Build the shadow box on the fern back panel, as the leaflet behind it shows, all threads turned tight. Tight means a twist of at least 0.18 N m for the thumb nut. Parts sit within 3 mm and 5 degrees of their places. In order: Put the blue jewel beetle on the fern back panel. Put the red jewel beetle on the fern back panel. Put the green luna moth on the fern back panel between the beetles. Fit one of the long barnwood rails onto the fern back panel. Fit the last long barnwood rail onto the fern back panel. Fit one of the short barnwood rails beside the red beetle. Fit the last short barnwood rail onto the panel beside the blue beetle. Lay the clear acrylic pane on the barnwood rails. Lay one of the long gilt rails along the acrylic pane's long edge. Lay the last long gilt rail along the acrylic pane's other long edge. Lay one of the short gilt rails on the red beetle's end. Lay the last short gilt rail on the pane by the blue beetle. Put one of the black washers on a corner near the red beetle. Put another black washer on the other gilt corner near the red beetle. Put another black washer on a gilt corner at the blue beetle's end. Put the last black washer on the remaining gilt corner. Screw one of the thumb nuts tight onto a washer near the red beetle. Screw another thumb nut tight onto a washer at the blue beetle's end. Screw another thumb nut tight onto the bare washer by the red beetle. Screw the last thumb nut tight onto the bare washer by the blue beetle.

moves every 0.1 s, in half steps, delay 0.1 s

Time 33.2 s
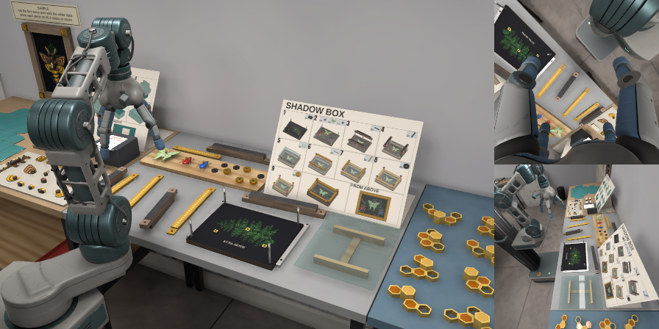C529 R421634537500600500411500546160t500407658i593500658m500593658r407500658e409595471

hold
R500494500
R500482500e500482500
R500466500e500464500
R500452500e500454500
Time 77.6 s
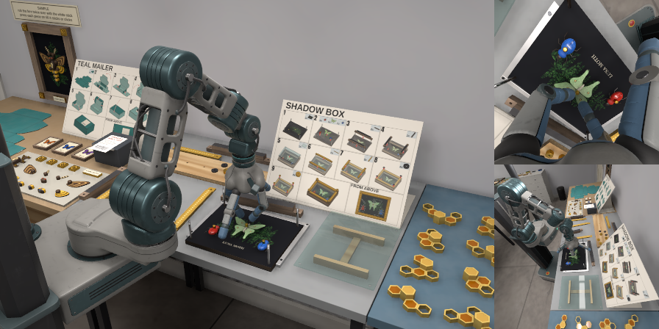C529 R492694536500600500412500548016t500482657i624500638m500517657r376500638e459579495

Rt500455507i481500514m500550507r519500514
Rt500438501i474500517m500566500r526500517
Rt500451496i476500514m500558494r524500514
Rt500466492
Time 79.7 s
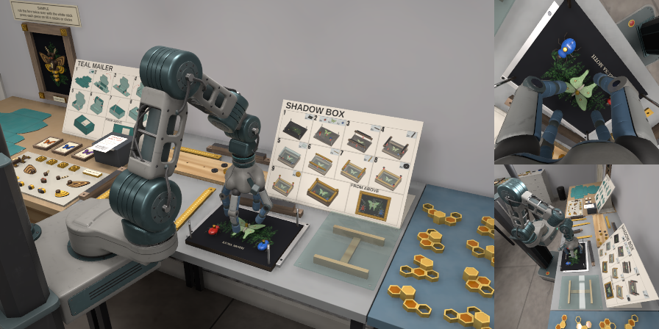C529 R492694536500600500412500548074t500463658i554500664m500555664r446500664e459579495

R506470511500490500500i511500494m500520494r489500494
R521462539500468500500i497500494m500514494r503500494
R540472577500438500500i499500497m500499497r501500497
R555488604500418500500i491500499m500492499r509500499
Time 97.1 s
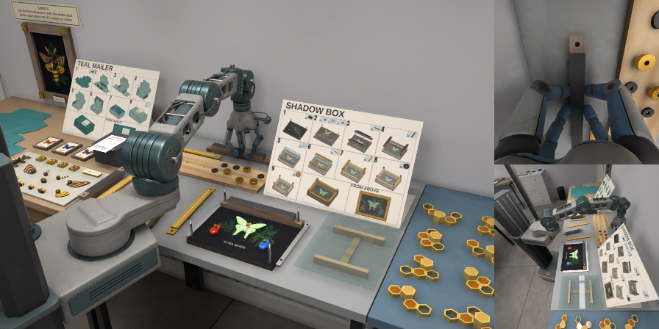C529 R489703647500600500404500472035t500474657i528500657m500528657r474500657e462627581

R500488500t500516493
R500468500m500478490
R501446498i476500489r520500490
R499418493
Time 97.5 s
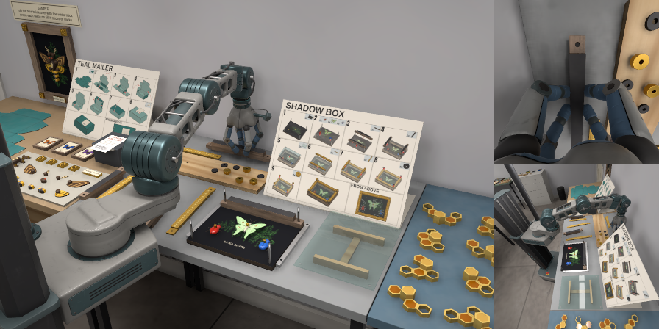C529 R490697647500600500404500472033t500475657i527500657m500527657r474500657e462624581

R495400481
R488410443
R483438404e509408402
R480466380e508416380
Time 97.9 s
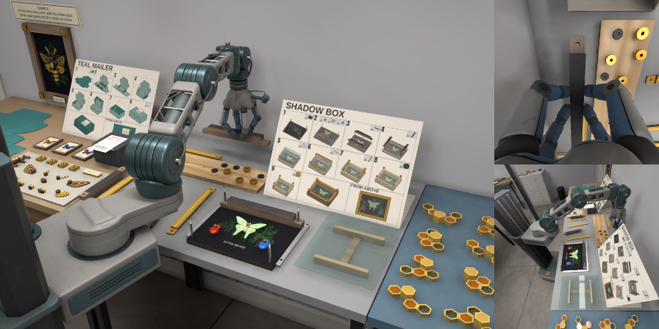C529 R487680636501600500404501472033t500475657i527500657m500527657r474500657e462608568

R476488374
R472500372
R473500370
R475500371
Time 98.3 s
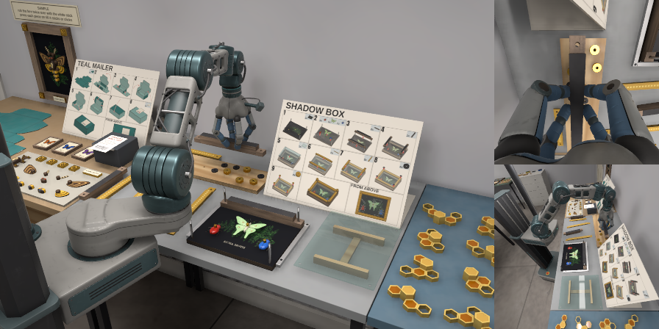C529 R483678613501600501404501472033t500475657i527500657m500527657r474500657e462596549

R477500372m501478489
R479500371
R485500371t500515494m501478489
R494500370m501478490
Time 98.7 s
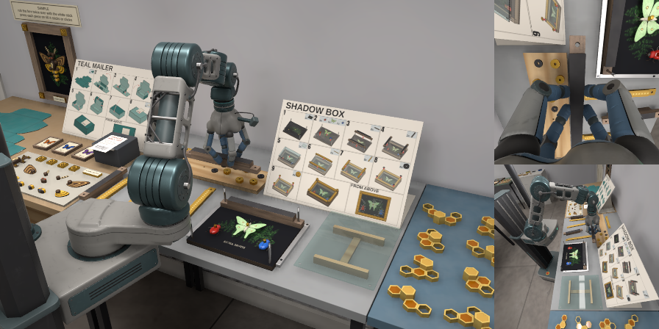C529 R478678586501600501404501472033t500475657i527500657m500527657r474500657e458585525

R501500371m501478490
R509500372m501478489
R513500372m502478489
R515500372m502478489
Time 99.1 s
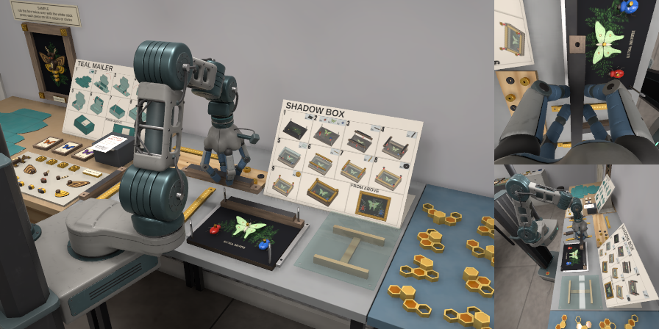C529 R479678555500600501404501472033t500475657i527500657m500527657r474500657e453577498

R517500373m502478489
R517500373m502478489
R516500375m502478490
R515500383m502478490
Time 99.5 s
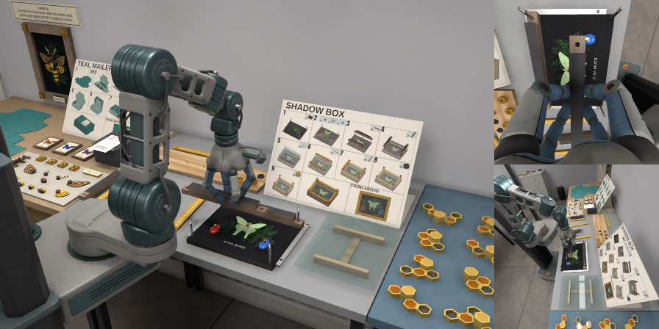C529 R482679532500600501404500472033t500475657i527500657m500527657r474500657e449575483

R514504396m502478489
R510512427m502478489
R505518455m502478489
R503512482m502478490
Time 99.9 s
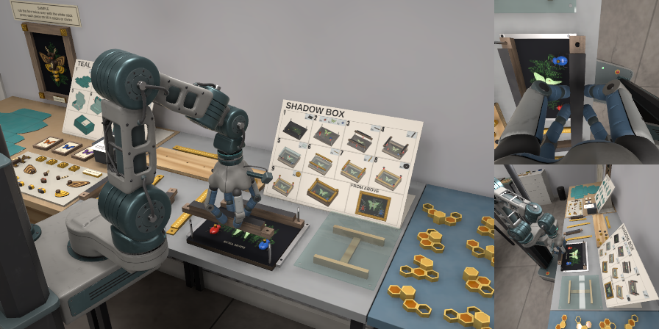C529 R485680513500600501404500472033t500475657i527500657m500527657r474500657e442574472

R502504494m502478490
R500500500m502478489
Rm502478489
Rm502478489
Rm502478489
R501504503m503478489
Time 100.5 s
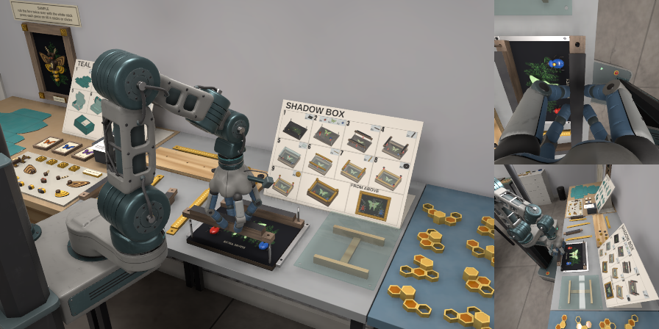C529 R485682511500600500404500472033t500475657i527500657m500527657r474500657e442574471

R503516503498498499500m503478489
R504522502m503478489
R502518501m503478489
R498510499m503478489
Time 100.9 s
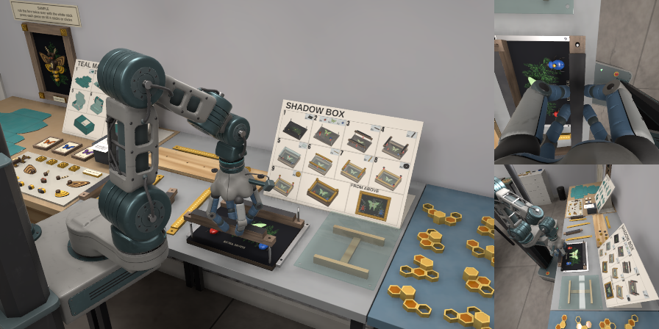C529 R486685512500600499404500471033t500475657i527500657m500527657r474500657e444574473

Rm503478489
R499502502m503478489
Rm503478489
Rm503478489
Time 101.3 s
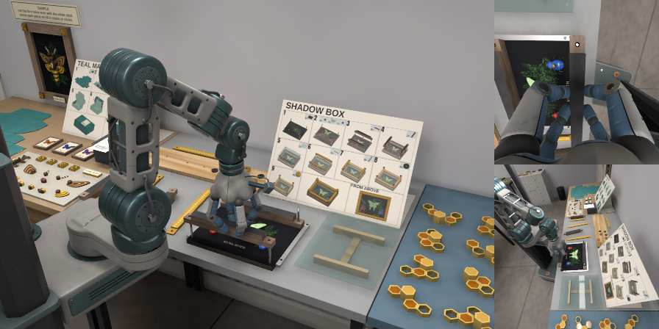C529 R486686512500600499404500471033t500475657i527500657m500527657r474500657e445574474

R500506500m503478489
R501522498m503478489
R501536498m503478489
R498540499m503478489
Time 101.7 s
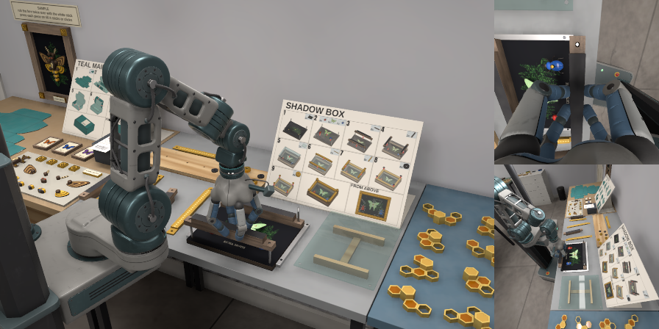C529 R486689511500600499404500471033t500475657i527500657m500527657r474500657e446575475

R498538499m503478489e518512514
R498532499m503478489
R499528497m503478489
R500526500m503478489
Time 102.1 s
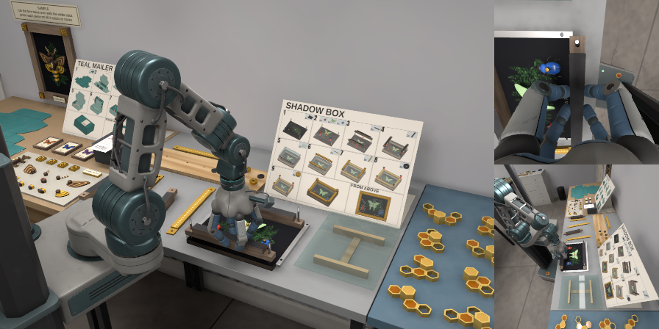C529 R485697511500600499404500471033t500475657i527500657m500527657r474500657e451577479

R500520500m503478489
Rm504478489
Rm504478489
Rm504478489
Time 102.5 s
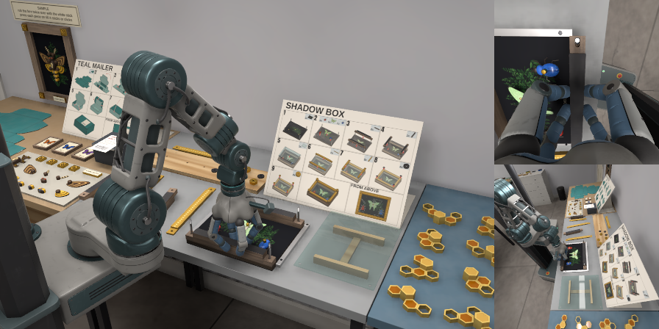C529 R486700511500600499404500471033t500475657i527500657m500527657r474500657e453578481

Rm504478489
Rt500507497i488500495m502489495r511500495
Rt500501500i499500500m500501500r501500500
R500498500t500498500i502500500m500502500r498500500
Rt500496500i504500500m500504500r496500500
R501484498t500492500i507500500m500507500r493500500
R500460500t500491499i507500499m500508500r492500500
R486440514501510498500t500494499i504500499m500504500r494500500
R463432539500526500500t500498500i501500500m500501500r498500500
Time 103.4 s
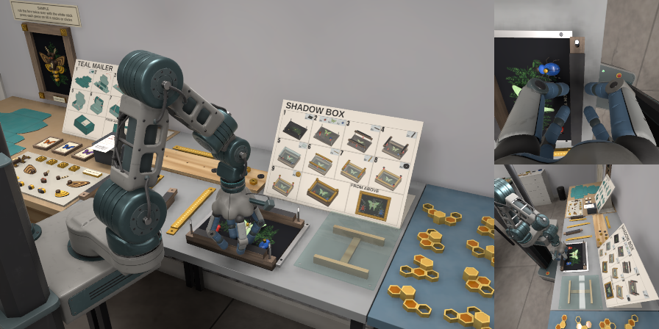C529 R486696511500600500404500471048t500467657i534500658m500534657r467500657e451577479

R439444566500542500500i499500500m500499500
R422470587500556500500
R411490598501564503500t500501500
R408498599501566503500
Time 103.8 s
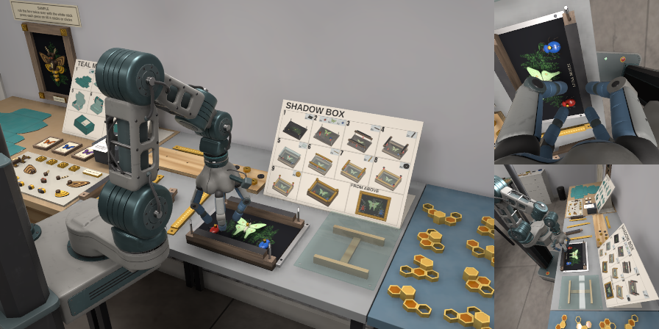C529 R474685523502600500400502499051t500465657i535500657m500535657r465500657e444574476

R406500598501566503500
R406502598501566503500e500510569
R407500601501568503500e493514575
R408500599502568501500e490516578
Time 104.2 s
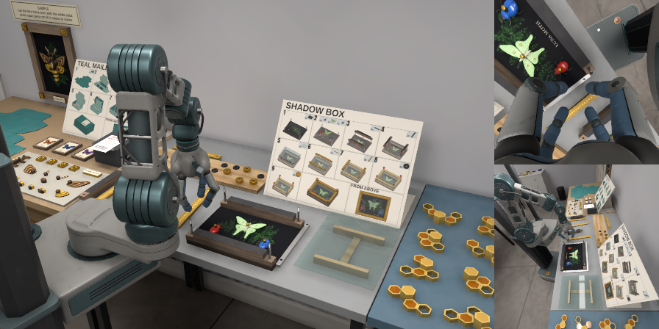C529 R455685544501600500411501546051t500465657i535500657m500535657r465500657e445575488

R411502596502564501500e487518579
R417504587501560503500e484520576
R433508570501548503500
R457516547502532501500
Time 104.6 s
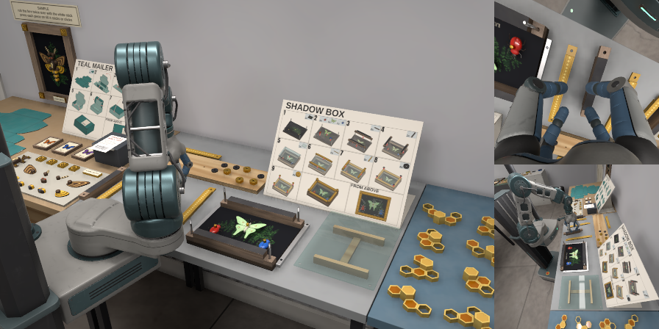C529 R434685566500600499445501583051t500465657i535500657m500535657r465500657e441580509

R479518526502518501500
R492510510502508501500
R499502502
hold
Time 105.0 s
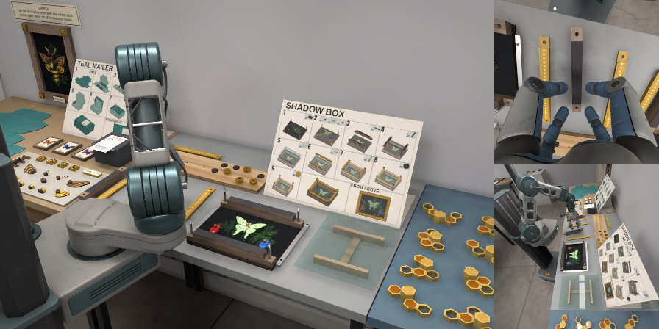C529 R429688571500600499455501589051t500465657i535500657m500535657r465500657e440581513

hold
R501522498
R501546498
R500560500
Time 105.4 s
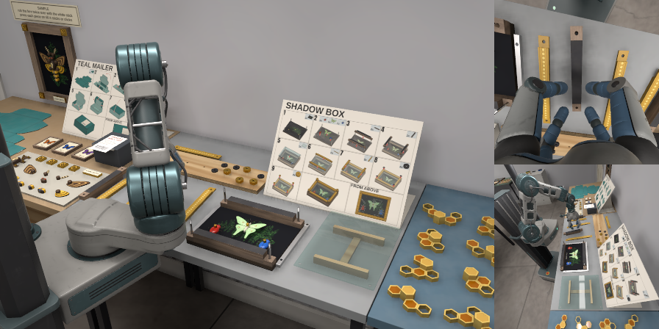C529 R429689571500600500455500589051t500465657i535500657m500535657r465500657e440582514

R500558500
R500546500
R500532500
R501516498
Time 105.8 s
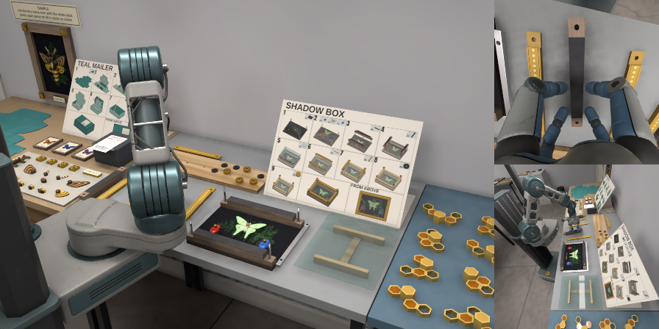C529 R429701571500600500455500589051t500465657i535500657m500535657r465500657e439585520

hold
R500500500
hold
Rt500505500i496500500m500496500r504500500
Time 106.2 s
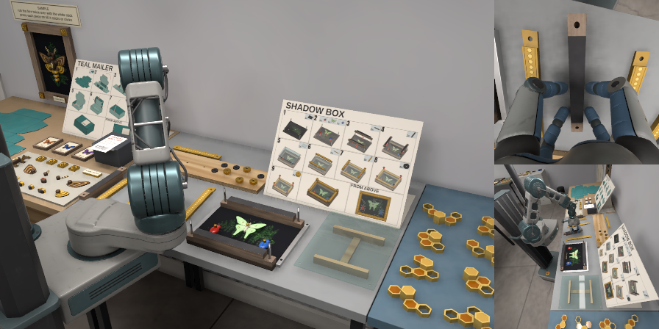C529 R429703571500600500455500589051t500465657i535500657m500535657r465500657e439586521

R500500500
Ri496500500r504500500
R500502500t500505500i496500500m500496500r504500500
Rt500505500i496500500m500496500r504500500
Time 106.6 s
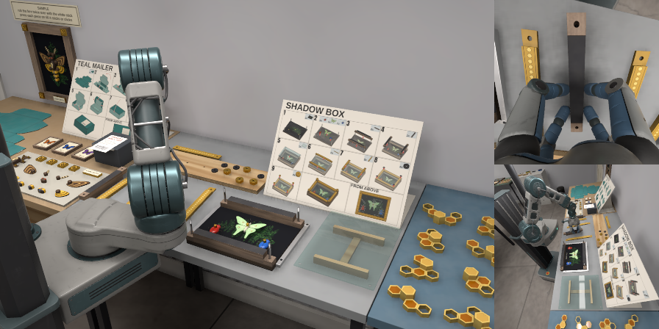C529 R429703571500600500455500589042t500470657i531500657m500531657r469500657e439586521

Rt500505500i496500500r504500500
Rt500499500i501500500m500501500r504500500
Rt500503499i495500499m500496499r504500499
Rt500509496i486500495m500487495r512500495
R500496500t500515493i478500490m500478491r519500491
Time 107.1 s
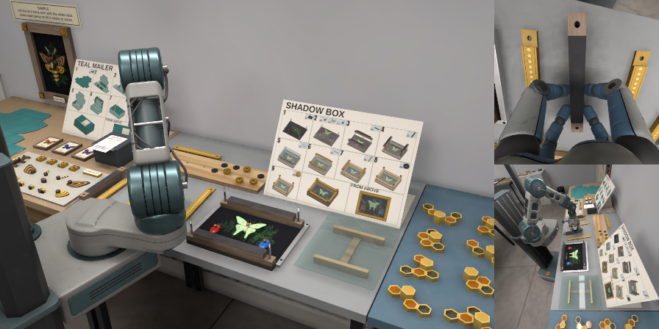C529 R429704571500600500455500589038t500473658i529500658m500529657r473500657e439586522

R500488500t500515493i477500489m500478490r521500490
R500468500
R501444498
R508414497e509474445
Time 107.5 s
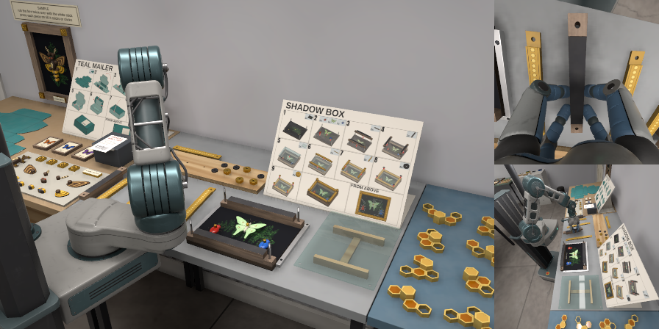C529 R429699571500600500455500589033t500475657i527500657m500527657r474500656e439585520

R523398492
R558416474
R595450459
R615480450500508500500
